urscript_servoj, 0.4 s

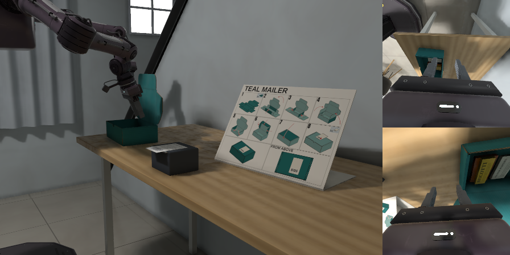R joints 37 51 -56 104 -66 -45 -57, 486 -227 142, 34 -2 -94, 6 100 0, 50. L joints 88 35 -102 58 -69 24 -154, 611 222 242, 0 -34 -94, 100 0 0, 45. Torso joints 860. Base. Camera -52 -1558 329, 50 85 -17, 86 -51 0
servoj([0.6424, 0.8974, -0.9759, 1.8128, -1.1513, -0.7800, -1.0032]) # right
rq_move(139) # right
servoj([1.5436, 0.6088, -1.7849, 1.0079, -1.2123, 0.4183, -2.6930]) # left
rq_move(151) # left
set_torso([0.860])
set_base([0.000, 0.000, 0.0000])

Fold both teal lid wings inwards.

servoj([0.6485, 0.8840, -0.9784, 1.8066, -1.1611, -0.7876, -0.9967]) # right
servoj([1.5409, 0.6072, -1.7903, 0.9908, -1.2113, 0.4286, -2.7056]) # left
set_base([-0.020, -0.073, -0.0230])
